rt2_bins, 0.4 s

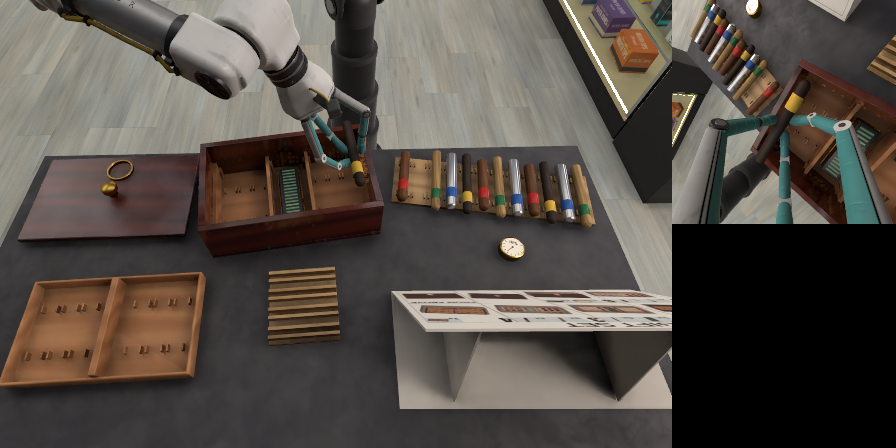R 366 -263 989, 18 39 -90, -37 -82 -43, 20, tips 0 -18 199, 13 9 199, -13 9 199. Base. Camera 774 -544 1541, -45 27 -85, 54 84 -2

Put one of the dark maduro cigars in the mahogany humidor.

0 128 127 128 128 128 128 247 128 128 128 129 128 128 127 127 128 128 128 128
